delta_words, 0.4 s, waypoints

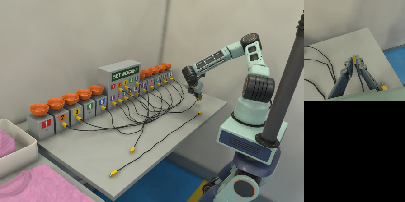R 374 634 1486, 42 71 56, 80 0 -60, 13. Camera 1518, 5 42 90, 99 -11 0

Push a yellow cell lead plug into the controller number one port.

R left 120 up 83 near 70 ccw 24 close 13
